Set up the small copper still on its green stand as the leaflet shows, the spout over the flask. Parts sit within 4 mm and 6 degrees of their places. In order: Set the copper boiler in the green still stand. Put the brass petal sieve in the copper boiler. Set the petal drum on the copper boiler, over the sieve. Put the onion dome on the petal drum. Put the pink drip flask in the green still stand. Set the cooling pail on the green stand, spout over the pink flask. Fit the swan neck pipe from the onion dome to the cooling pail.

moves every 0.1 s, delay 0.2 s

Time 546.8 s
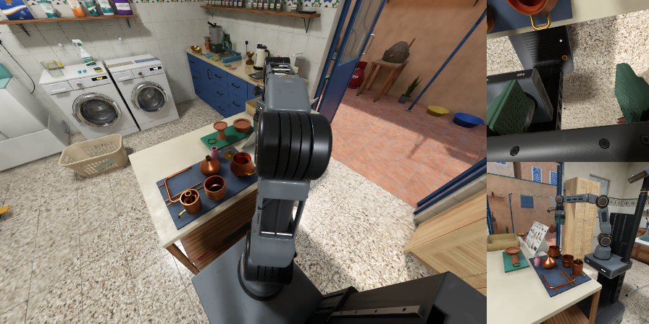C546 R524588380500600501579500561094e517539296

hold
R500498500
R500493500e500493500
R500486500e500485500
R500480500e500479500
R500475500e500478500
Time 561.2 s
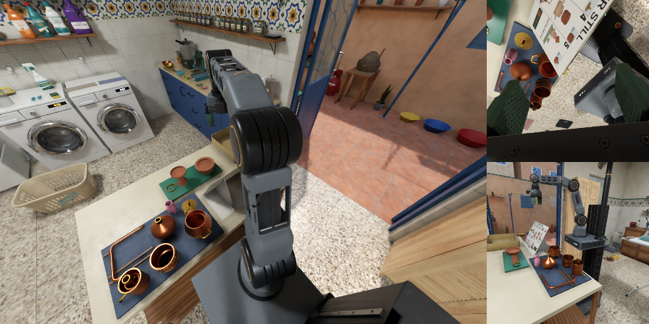C546 R482584379501600495598498483094e508541302

R468498500499519501500
R468497499499518500500
R467497499499518500500
R467497500499518501500
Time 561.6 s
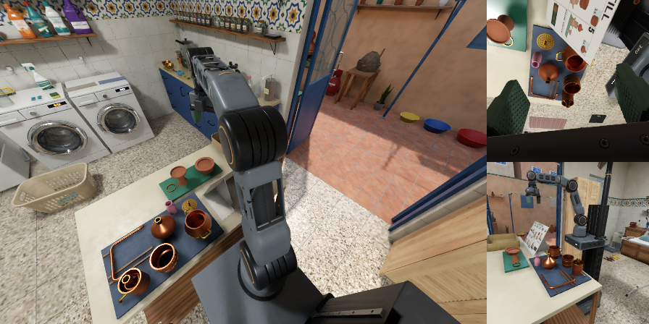C546 R468583379499600494590498457094e503543305

R468497500499518501500
R467497500499518501500
R467498500499518500500
R470498500499517500500
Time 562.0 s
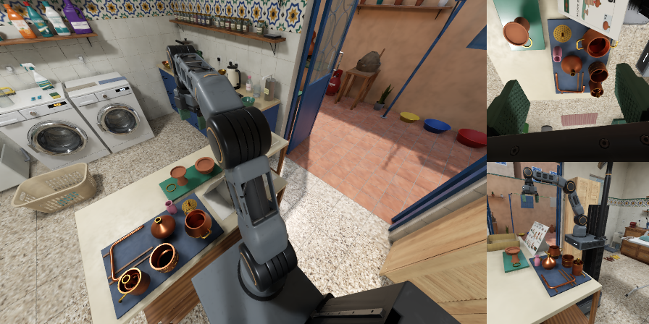C546 R454581378497600493575498434094e497546310

R475498500500515501500
R482498499500511501500
R488499500500507500500
R493500500
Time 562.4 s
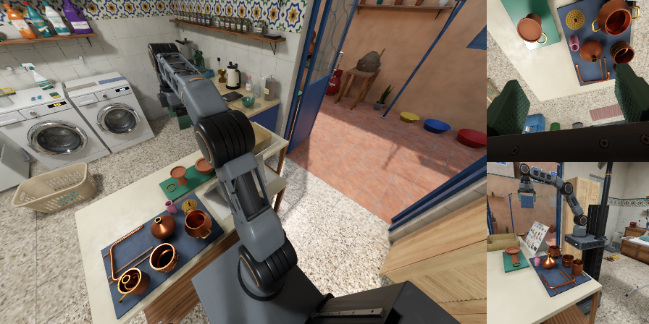C546 R442580378495600493557497418094e491551314

hold
hold
hold
R501507495500498500460
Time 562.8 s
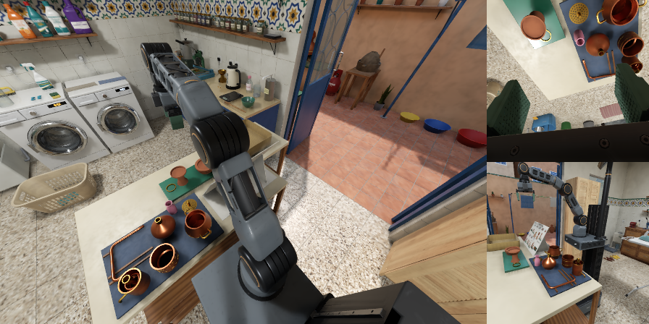C546 R438580378495600493551497414094e489552316

R500516489500495500460
R500525480501491500460
R500533474501488500500
R500539469501485500460
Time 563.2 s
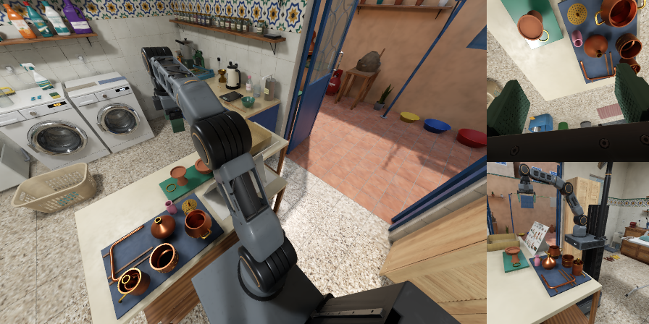C546 R438583376495600493554497416094e490550313

R500541468501484500460
R500543467502484500460
R500543467502485500500
R500543466501485499500
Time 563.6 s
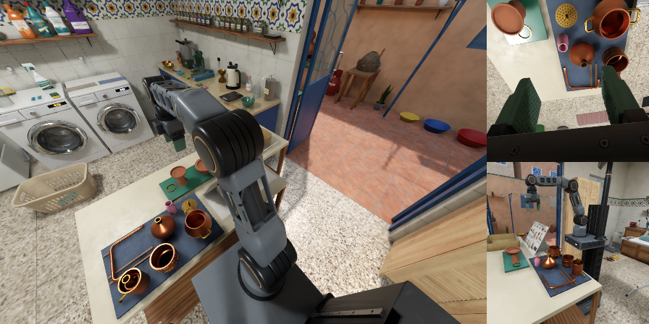C546 R438599364496600494570499429063e495544303

R500543466501484499500
R499543467501484500500
R500543467501484500500
R500543467501485500500
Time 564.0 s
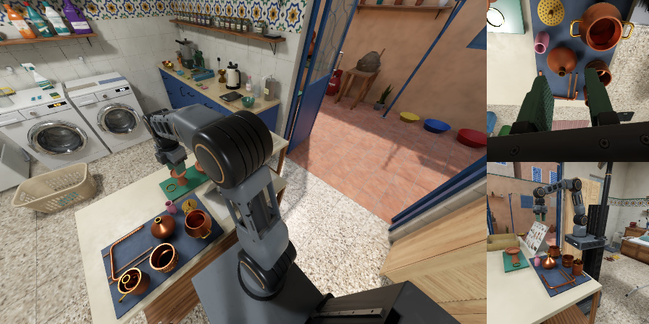C546 R438618349498600496585499447032e497542296

R500543467501485500500
R500543467501484500500
R500543468501484500500
R500540470501486500500
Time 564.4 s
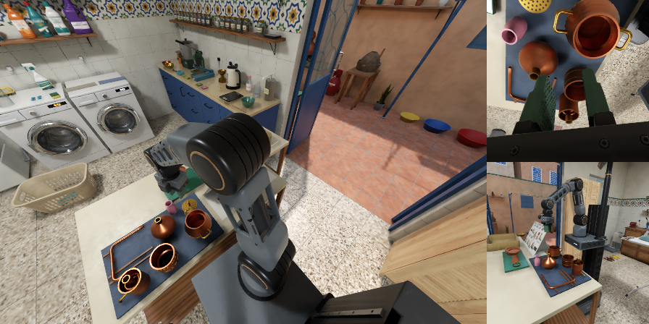C546 R438637335499600497595500468032e495542294

R500534474501488500500
R500525481501491500500
R500516487500494500500
R500508493500497500500
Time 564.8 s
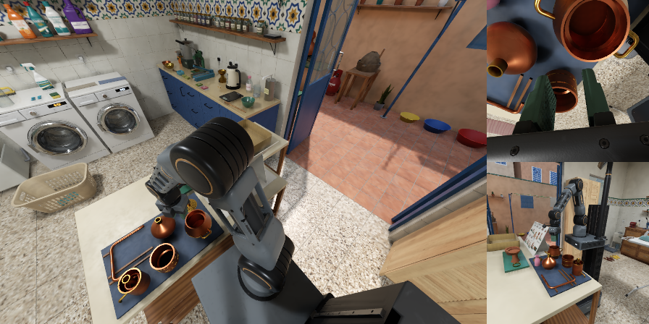C546 R438654323500600499599500489032e489543294

hold
hold
hold
hold
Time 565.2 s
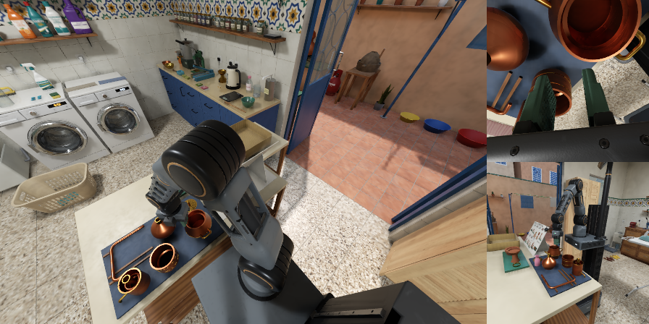C546 R438658319500600500600500495032e486544294

R500504507
R501509513
R502515518
R502519520
R502520516
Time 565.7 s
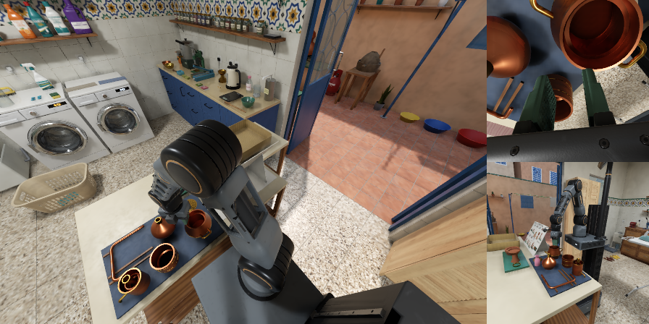C546 R438661323500600500600500494032e485545295

R501519511
R501518505
R500518502
R500517501
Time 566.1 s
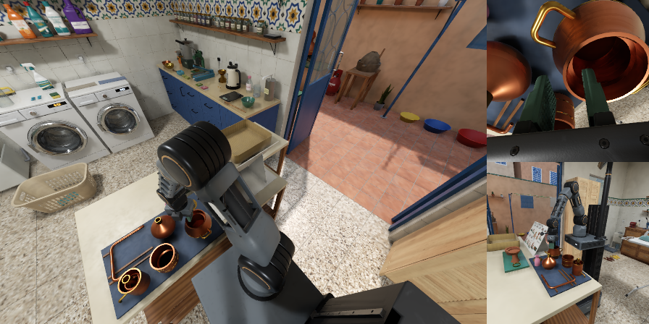C546 R438669329500600500600500494032e480550302

R500514500
R500508500
hold
hold
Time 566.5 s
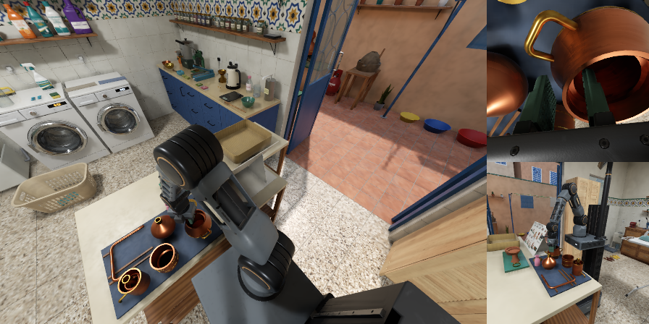C546 R438676329500600500600500494032e476554305

R501500500500499500468
hold
R500500500500500500500
hold
hold
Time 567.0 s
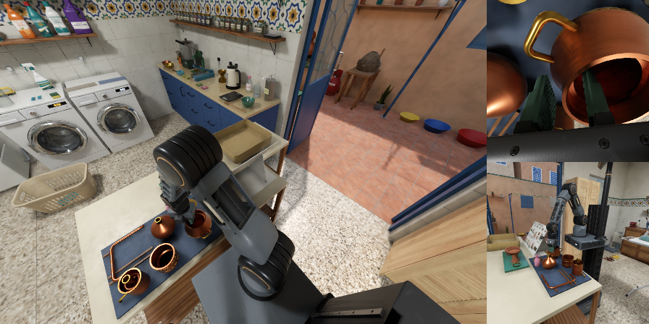C546 R438676329500600500600500495028e475554305

hold
hold
hold
R500491500
R500480500
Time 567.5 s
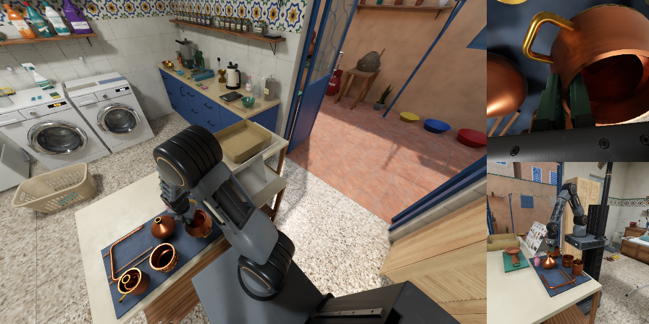C546 R438676329500600500600500495009e475554305

R500466501
R499455501
R498448503
R498445505
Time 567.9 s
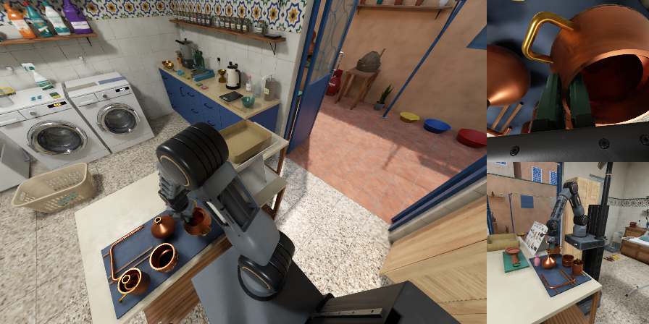C546 R438668329500600500600500495009e480550302

R496445508
R494446511
R492449517500497500500
R489454524500493500500
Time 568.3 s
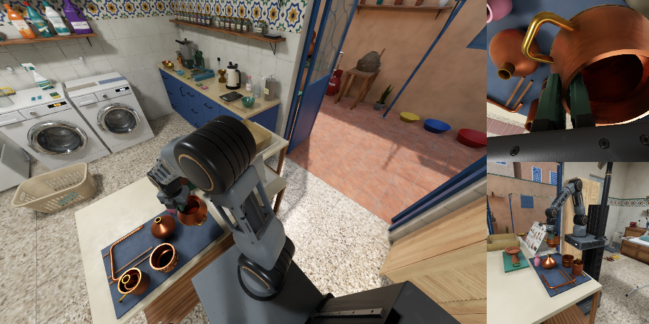C546 R437646331500600500600500495009e492543294

R484467534500488500500
R480482542500485500500
R478498547500484500500
R479507549500484500500
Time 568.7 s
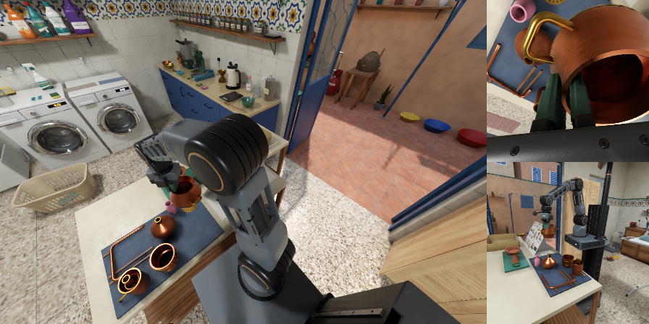C546 R432627341500600500600501505009e494542295

R481512550501485500500
R482513551501485500500
R485514552501483500500
R489515552501482500500
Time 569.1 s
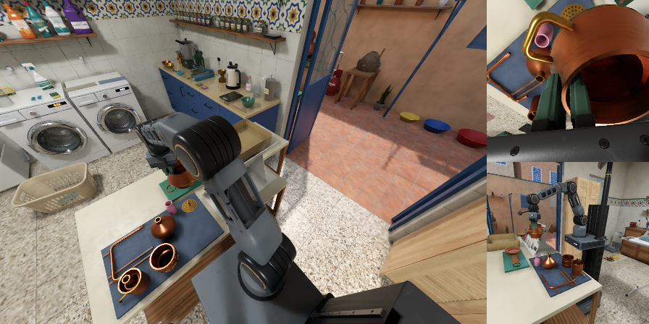C546 R424628361500600499596501528009e483551308

R494515551501482500500
R497515548500482500500
R501515545500481500500
R503516541501481500500
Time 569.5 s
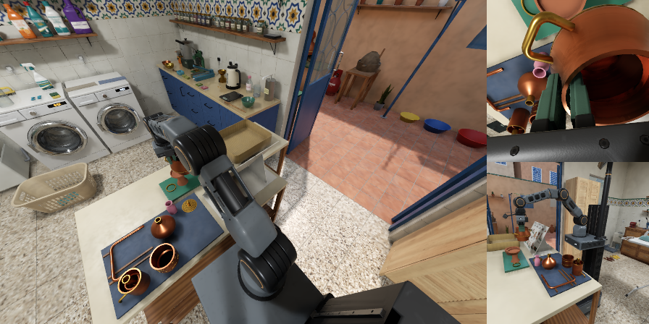C546 R419634383500600500586500552009e475566323

R507515536501481500500
R510515531501481500500
R514515526501481500500
R517515521501482500500
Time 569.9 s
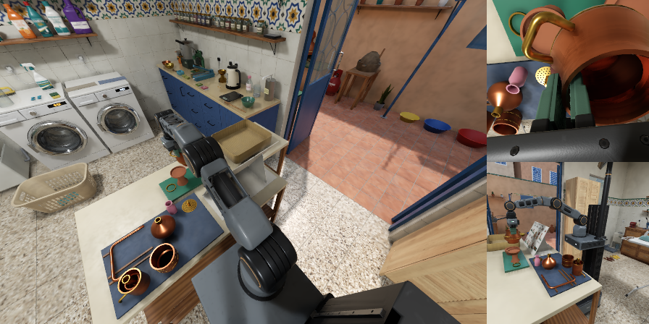C546 R420641401500600499568501574009e472584335

R519514515501482500500
R520513510500481500500
R522513506500481499500
R523514504501482499500
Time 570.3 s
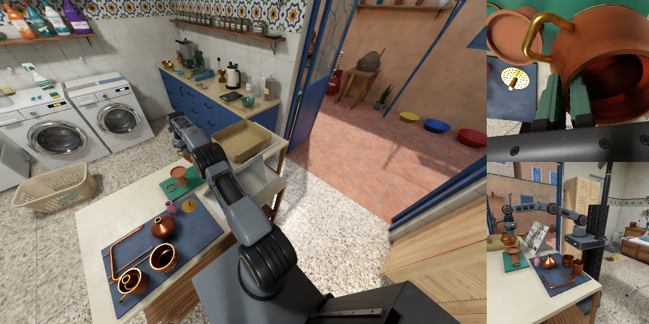C546 R426648410499600500545501589009e474592340

R523512502501483500500
R520510500501485500500
R515507500501489500500
R509504499500493500500
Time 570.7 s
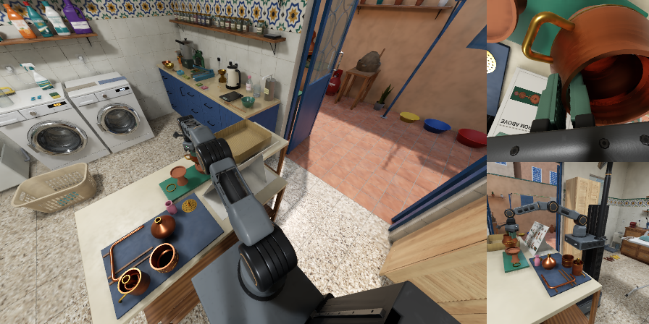C546 R436654412500600500519500598009e478588341

R505501500500497500500
hold
hold
R500498500501500500500
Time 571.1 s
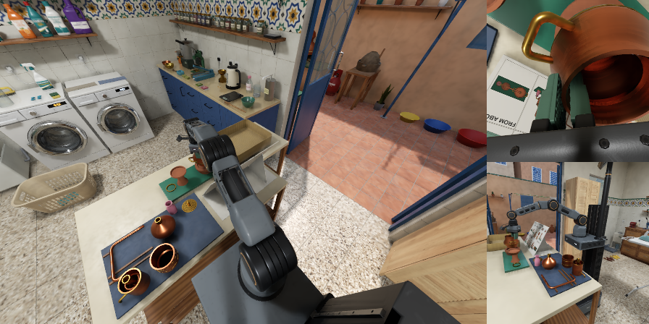C546 R440657412500600499507501600009e480585341

hold
hold
R500499500
R499501500
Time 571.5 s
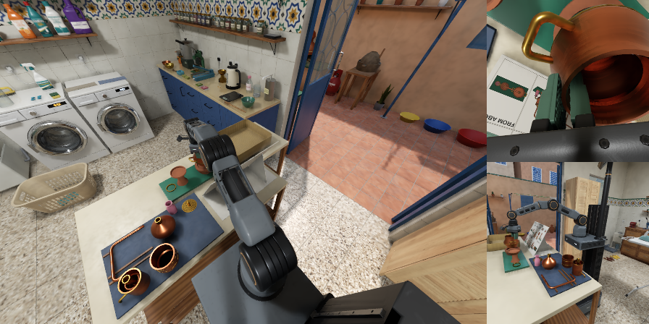C546 R441657412500600500507500600009e481585341

R499503500
R499504499
R499503499
R498503499
R498503500
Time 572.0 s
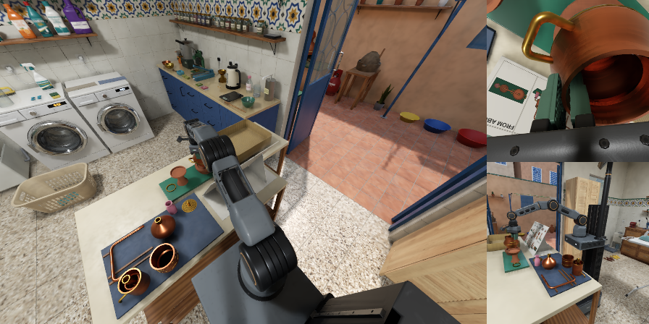C546 R440658412500600500507500600009e480585341

R499503500
R499503500
R499504500
R500504500
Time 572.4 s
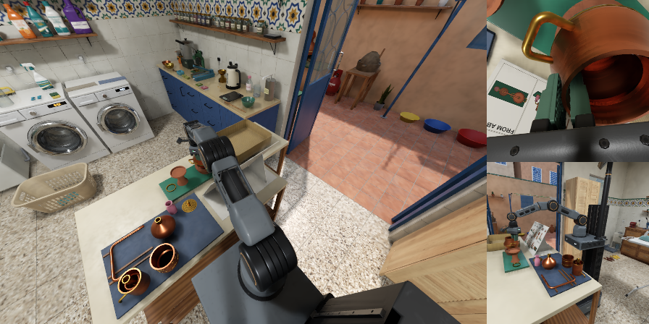C546 R440660412500600500507500600009e480586341

R500504500
R500504500
R500504500
R500504500
